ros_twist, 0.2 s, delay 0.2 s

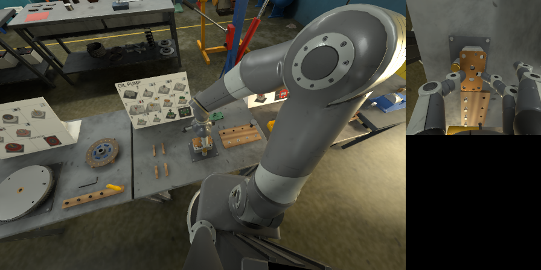R 368 221 115, 0 0 -100, 92 40 0, 33, tips 0 -29 176, 30 95 177, 0 27 178, -30 101 174. Base. Head 8 60. Camera 6 166 791, 50 7 -87, 14 -99 0

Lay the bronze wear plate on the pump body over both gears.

twist: {linear: {x: -0.001, y: -0.001, z: -0.027}, angular: {x: 0.00, y: 0.00, z: 0.00}}
gripper: {position: 0.018}
thumb: {thumb_x: 0.000, thumb_y: 0.000, thumb_z: 0.000}
index: {index_x: 0.000, index_y: 0.000, index_z: 0.000}
middle: {middle_x: 0.000, middle_y: 0.000, middle_z: 0.000}
ring: {ring_x: 0.000, ring_y: 0.000, ring_z: 0.000}
cmd_vel: {linear: {x: 0.000, y: 0.000}, angular: {z: 0.00}}
head: {pan: 0.00, tilt: 0.00}
